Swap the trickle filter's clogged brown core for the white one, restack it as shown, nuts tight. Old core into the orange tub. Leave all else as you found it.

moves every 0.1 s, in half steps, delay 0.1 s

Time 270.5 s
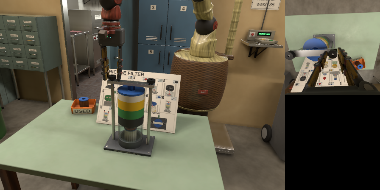C523 R471559443500600500400500508040e539450513

R500496503500390500500
R502496504500390500500
R502496504500390500500
R502494504500390500500
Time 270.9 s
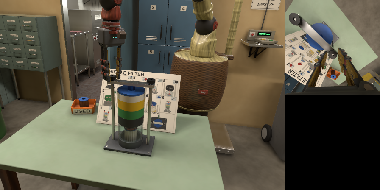C523 R471559443500600500427500431040e539450513

R502496504501390498500
R500496503501390498500
R502496501500390500500
R502496501500390500500
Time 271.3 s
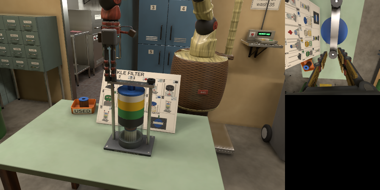C523 R471559443500600500502500400040e538450513

R503496502500390500500
R500496503500390500500
R500496503500390500500
R502496501500390500500
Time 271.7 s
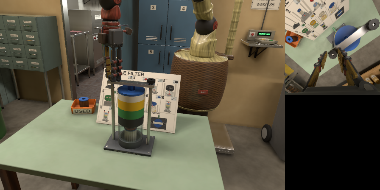C523 R471559443500600500576500434040e538450513

R502496501500390500500
R502496501500390500500
R503496502500390500500
R504496501500390500500
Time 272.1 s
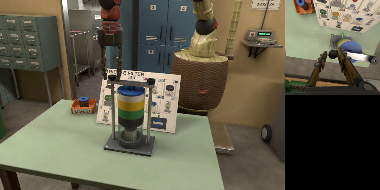C523 R471559442500600500599500512040e538450513

R504496501500390500500
R503496502500390500500
R503496502500392500500
R503496502500392500500
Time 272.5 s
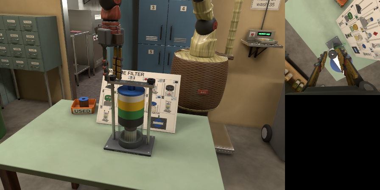C523 R471559442500600500558500582040e538450513

R503494502500392500500
R503494502500406500500
R503496502500426500500
R503496502500458500500
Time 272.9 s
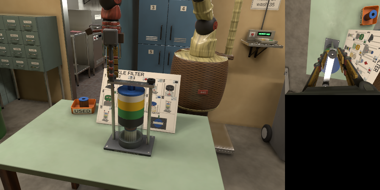C523 R471559442500600500487500599040e539450513

R502496501500486500500
hold
hold
R502496504500502500480
